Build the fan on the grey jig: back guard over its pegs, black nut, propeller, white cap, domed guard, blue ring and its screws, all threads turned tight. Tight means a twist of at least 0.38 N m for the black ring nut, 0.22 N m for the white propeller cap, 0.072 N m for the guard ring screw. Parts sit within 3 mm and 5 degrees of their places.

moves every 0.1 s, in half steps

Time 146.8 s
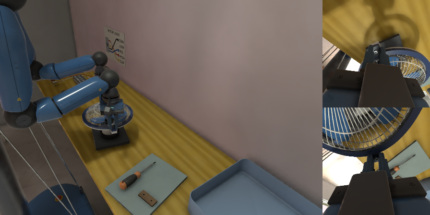C530 R456640443500600500594500533016e393596395 L430640505499600500599501487016e352595491

R500498500500392500500 L500500500500392500500
R500498500500392500500 L498500499500392500500
R500500500500392500500 L498500499500392500500
R500500500500392500500 L500500500500392500500
R500500500500392500500 L500498500500390500500
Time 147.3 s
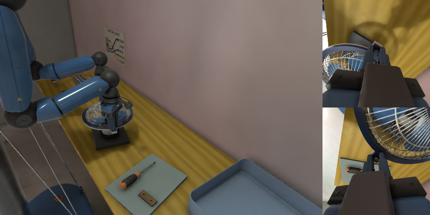C530 R456640443500600500519500598016e393596395 L430640505500600500561500579016e352595491

R500500500500390500500 L500498500500390500500
R500500500500396500500 L500500500500396500500
R500498500500434500500 L500500500500434500500
R498498499500476500500
L500500500500496500500
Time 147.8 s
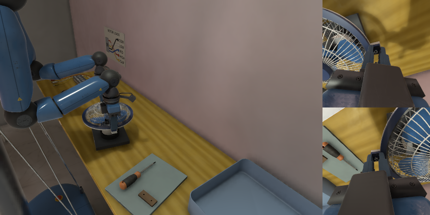C530 R456640443500600500458500591016e393596395 L430640505500600500504500600016e352595491

hold
R500500500
R500500500500500500491 L500498500500502500491
hold
hold
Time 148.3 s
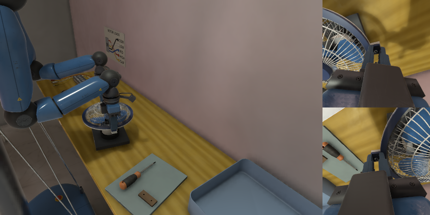C530 R456640443500600500458500591016e393596395 L430640505500600500505500600013e352595491

hold
hold
R500500500
R500500500500506500500 L500500500500504500500
R500500500500542500500 L500500500500542500500
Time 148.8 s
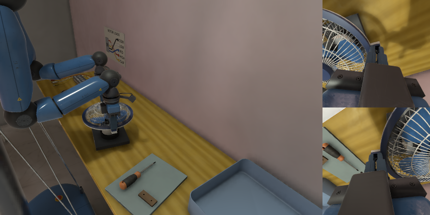C530 R456640443500600500464500593008e393596395 L430640505500600500511500599008e352595491

R500500500500584500500 L500500500500584500500
R500500500500604500500 L499500502501604498500
R500500500500608500500 L499500502501608498500
R500500500500608500500 L499500502500608500500
R501500498500610500500 L499500502500608500500
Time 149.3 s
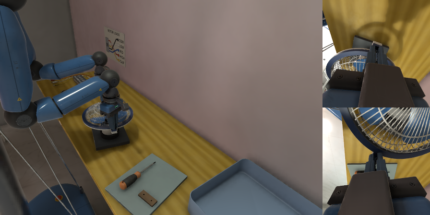C530 R456640443500600500559500581008e393596395 L430640505500600500589500545008e352595491

R501500498500610500500 L499500502501608498500
R501500498498608499500 L499500502501608498500
R499500497498608499500 L499500502503608499500
R499500497500608500500 L501500503503608499500
R499500497500608500500 L501500503500610500500
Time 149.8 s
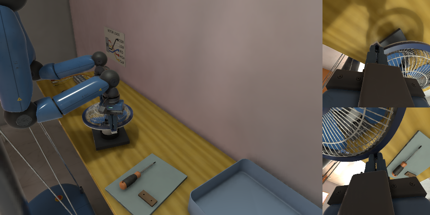C530 R456640443500600501599500489008e393596395 L430640505500600500584500445008e352595491

R499500497500610500500 L501500503500610500500
R498500499499610502500 L501500503501608498500
R498500499499608502500 L502500501501608498500
R498500499500608500500 L502502501501608498500
R498500499500608500500 L502502501501608498500
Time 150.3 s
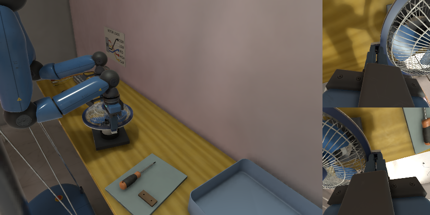C530 R456640443501600500540500408008e393596395 L429640505500600500494500400008e352595491

R498500499499608502500 L502502501501608498500
R498500499499608502500 L502502501501608498500
R498500499500608500500 L502502501501608498500
R498500499500608500500 L500502500501608498500
R497502501502608501500 L500502500501608498500
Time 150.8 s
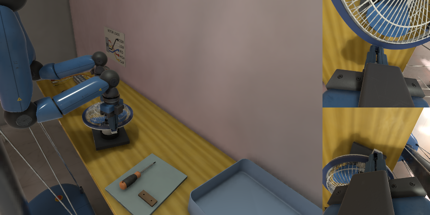C530 R456640443500600500441500419008e393596395 L430640505500600500411500455008e352595491

R497502501502608501500 L500502500500608500500
R497502501500610500500 L500502500500610500500
R497502501500608500500 L500502500499608497500
R497502501502608501500 L500502500499608497500
R499502502502610501500 L500502500500610500500
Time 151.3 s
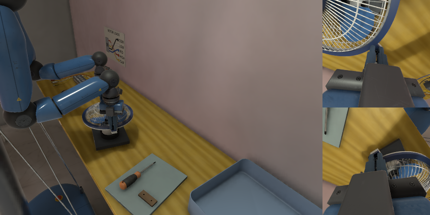C530 R456640443500600500401500511008e393596395 L430640505500600500416500555008e352595491

R500502500500608500500 L500502500500608500500
R500502500500602500500 L500502500501602498500
R500502500500566500500 L500502500500566500500
R500502500500524500500 L500502500500524500500
hold
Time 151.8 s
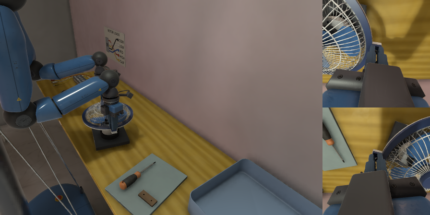C530 R456640443500600500425500566008e393596395 L430640505500600500463500593008e352595491

L500502500500500500500
hold
R500502500500500500508 L500502500500498500508
hold
hold
L500502500500500500500
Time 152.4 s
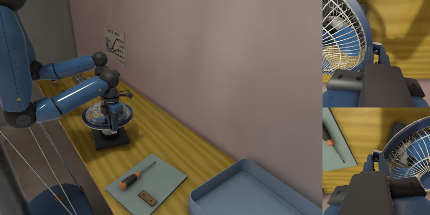C530 R456640442500600500425500567016e393596395 L430640505500600500463500593016e352595491

hold
hold
R500498500500494500500 L500500500500494500500
R500498500500458500500 L500500500500458500500
R500500500500414500500 L500500500500414500500
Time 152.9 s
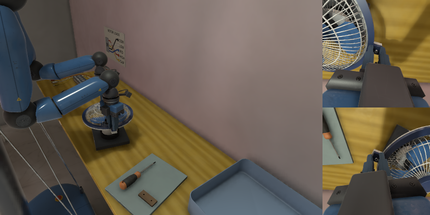C530 R456640443500600500412500547016e393596395 L430640505500600500443500582016e352595491

R500500500500396500500 L500500500500394500500
R500500500500392500500 L498500499500392500500
R500500500500392500500 L498500499500392500500
R500500500500392500500 L500500500500392500500
R500498500500390500500 L500500500500392500500
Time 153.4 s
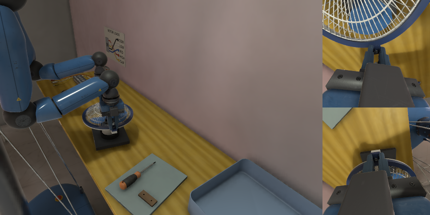C530 R456640443500600500415500448016e393596395 L430640505500600501400500492016e352595491

R500498500500390500500 L500500500500392500500
R500500500500392500500 L500500500498392499500
R500500500500392500500 L500500500498390499500
R500500500500392500500 L500502500499390502500
R500500500500392500500 L501502498499392502500
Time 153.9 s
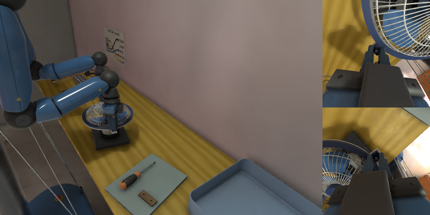C530 R456640443500600501502501400016e393596395 L430640505500600500457500410016e352595491

R500500500498392499500 L501500498500392500500
R500500500498390499500 L498500499500392500500
R500500500500390500500 L498500499500392500500
R500500500500392500500 L500500500498390499500
R500498500500392500500 L500500500498390499500
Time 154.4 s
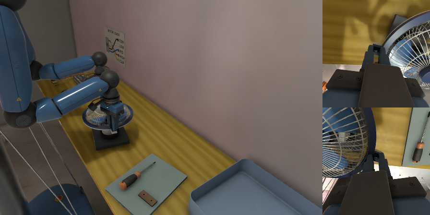C530 R456640443500600500588500452016e393596395 L430640505500600500557500418016e352595491

R500498500500392500500 L500502500499392502500
R500500500500392500500 L500500500499392502500
R500500500500392500500 L501500498500392500500
R500500500500392500500 L498500499500392500500
R498500499500390500500 L498500499500390500500
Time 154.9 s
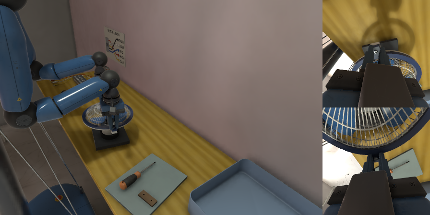C530 R456640443500600500585500552016e393596395 L430640505500600500600500508016e352595491

R498500499500390500500 L500500500500390500500
R500500500500392500500 L500500500500392500500
R500500500500392500500 L500500500500392500500
R500498500501392498500 L500500500498392499500
R500498500501392498500 L500500500498392499500
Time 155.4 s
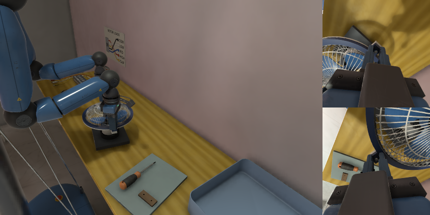C530 R456640443500600500498500600016e393596395 L430640505500600500543500590016e352595491

R500500500500396500500 L500500500500396500500
R500500500500434500500 L498500499499432502500
R500500500500476500500
hold
hold
hold
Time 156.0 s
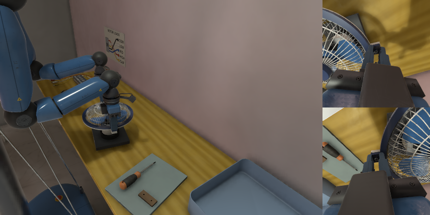C530 R456640443500600500458500591016e393596395 L430640505500600500504500600016e352595491

hold
R500498500500500500491 L500500500500500500491
hold
hold
hold
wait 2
